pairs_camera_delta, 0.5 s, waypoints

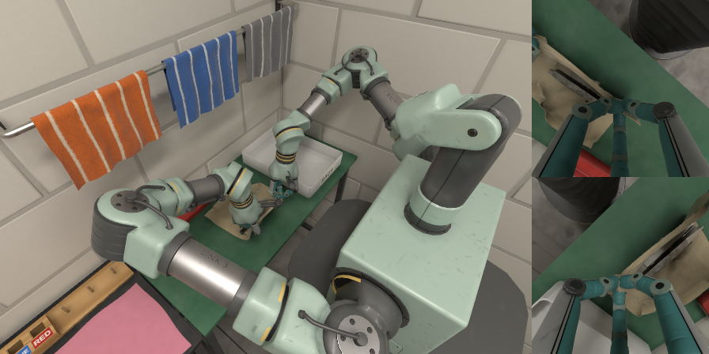R 49 60 955, -6 77 63, -94 -25 21, 1, tips 0 -9 142, 7 2 142, -8 2 142. L -40 148 868, 14 59 80, 50 65 -57, 0, tips 0 9 143, 4 -2 141, -6 -5 143. Base. Camera 1625, -3 -70 -72

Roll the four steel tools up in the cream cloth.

R: position x=-10 y=-9 z=-3 rotation rx=+0.0 ry=-0.1 rz=+0.1 grip=+22 thumb thumb_x=+0 thumb_y=+21 thumb_z=-15 index index_x=-29 index_y=-15 index_z=-25 middle middle_x=+28 middle_y=-14 middle_z=-24 | L: position x=-11 y=-10 z=-4 rotation rx=+0.6 ry=+0.0 rz=-0.1 grip=+29 thumb thumb_x=+0 thumb_y=-24 thumb_z=-17 index index_x=-26 index_y=+14 index_z=-25 middle middle_x=+29 middle_y=+19 middle_z=-28 | base forward=+0 left=+0 turn_left=+0.0
